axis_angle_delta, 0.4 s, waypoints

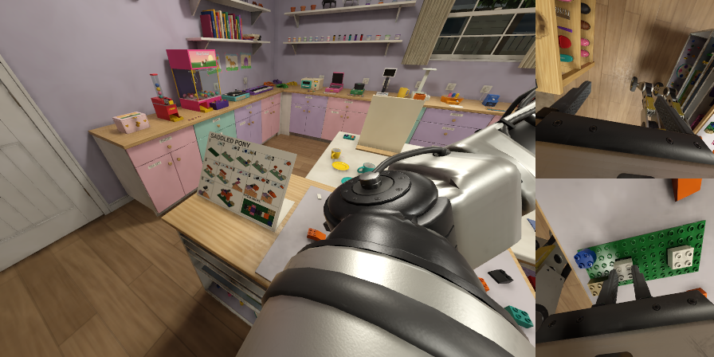R 29 -400 57, 1 0 -100, 2 -100 0, 24. L 351 396 376, 0 0 -100, 0 -100 0, 110. Base. Head -58 36. Camera 86 -73 560, 43 -69 -59, -85 -53 0

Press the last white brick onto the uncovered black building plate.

right position: 0.1 0.0 -0.2; rotation: -0.45 0.89 -0.06 0.1; gripper: 0.0
left position: 0.0 -0.1 0.0
base: 0.0 0.0 0.0
head: 0.1 0.0
